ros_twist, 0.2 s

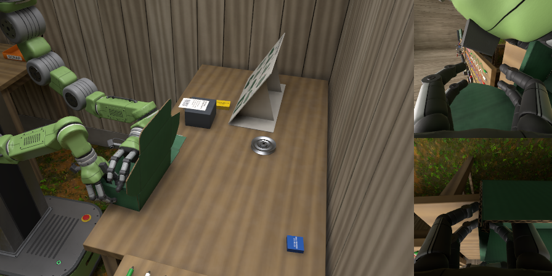R 514 -166 809, 34 -3 -94, 9 100 0, 7, tips 18 -11 144, 18 12 143, -18 9 143, -18 -12 144. L 578 -201 918, -2 -94 -34, 1 34 -94, 60, tips 18 38 146, 18 -38 146, -18 -38 147, -18 38 146. Base. Camera 973 -842 1640, -17 77 -61, 98 21 0

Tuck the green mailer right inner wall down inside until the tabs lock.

right_twist: {linear: {x: 0.000, y: 0.000, z: 0.000}, angular: {x: 0.00, y: 0.00, z: 0.00}}
right_gripper: {position: 0.004}
right_thumb: {thumb_x: 0.000, thumb_y: 0.000, thumb_z: 0.000}
right_index: {index_x: 0.000, index_y: 0.000, index_z: 0.000}
right_middle: {middle_x: 0.000, middle_y: 0.000, middle_z: 0.000}
right_ring: {ring_x: 0.000, ring_y: 0.000, ring_z: 0.000}
left_twist: {linear: {x: 0.000, y: 0.007, z: 0.002}, angular: {x: 0.00, y: 0.00, z: 0.00}}
left_gripper: {position: 0.060}
left_thumb: {thumb_x: 0.000, thumb_y: 0.000, thumb_z: 0.000}
left_index: {index_x: 0.000, index_y: 0.000, index_z: 0.000}
left_middle: {middle_x: 0.000, middle_y: 0.000, middle_z: 0.000}
left_ring: {ring_x: 0.000, ring_y: 0.000, ring_z: 0.000}
cmd_vel: {linear: {x: 0.000, y: 0.000}, angular: {z: 0.00}}
